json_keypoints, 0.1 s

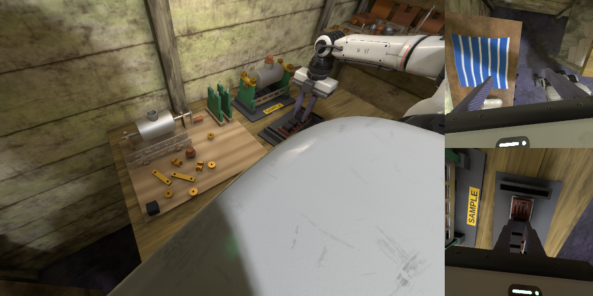R 293 -665 58, 0 0 -100, -100 8 1, 28. L 466 397 295, 0 0 -100, 0 -100 0, 128. Base. Head -46 50. Camera 124 -55 527, 45 -46 -77, -72 -70 0
{"right": {"points": [293.1, -665.1, 178.4, 316.4, -666.8, 58.3, 268.7, -662.8, 58.5]}, "left": {"points": [465.7, 397.4, 414.7, 465.8, 323.5, 294.7, 465.7, 471.5, 294.8]}, "base": [0.0, 0.0, 0.000], "head": [-0.802, 0.874]}

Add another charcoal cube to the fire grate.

{"right": {"points": [292.3, -664.2, 171.1, 314.1, -666.1, 51.1, 270.3, -662.4, 51.1]}, "left": {"points": [465.7, 397.5, 414.7, 465.8, 323.6, 294.7, 465.7, 471.6, 294.7]}}
